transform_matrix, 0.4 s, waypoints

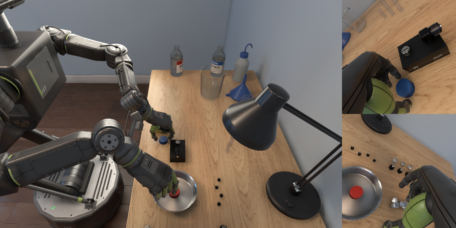R 568 -419 160, 0 0 -100, 96 -27 0, 47, tips 15 4 124, 15 89 125, 6 44 74, -10 40 66, -22 39 60. L 559 -118 23, -1 1 -100, -99 -15 1, 28, tips 15 -17 124, 15 -76 125, 6 -44 74, -10 -40 66, -22 -39 59. Camera 614 -733 728, -2 73 -68, 100 2 -1
right matrix: 0.272 0.962 0.003 0.568 0.962 -0.272 -0.003 -0.419 -0.002 0.004 -1.000 0.160; gripper: 0.047; thumb: 0.015 0.004 0.124; index: 0.015 0.089 0.125; middle: 0.006 0.044 0.074; ring: -0.010 0.040 0.066; little: -0.022 0.039 0.060
left matrix: 0.151 -0.988 -0.009 0.559 -0.988 -0.151 0.007 -0.118 -0.008 0.008 -1.000 0.023; gripper: 0.028; thumb: 0.015 -0.017 0.124; index: 0.015 -0.076 0.125; middle: 0.006 -0.044 0.074; ring: -0.010 -0.040 0.066; little: -0.022 -0.039 0.059

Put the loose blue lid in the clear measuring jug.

right matrix: 0.272 0.962 0.003 0.568 0.962 -0.272 -0.003 -0.419 -0.002 0.004 -1.000 0.161; index: 0.015 0.090 0.125; ring: -0.010 0.040 0.065; little: -0.021 0.039 0.060
left matrix: 0.152 -0.988 -0.008 0.559 -0.988 -0.152 0.006 -0.119 -0.007 0.007 -1.000 0.020; gripper: 0.024; thumb: 0.015 -0.023 0.124; index: 0.015 -0.070 0.125; middle: 0.006 -0.044 0.075; ring: -0.011 -0.040 0.066; little: -0.022 -0.039 0.060
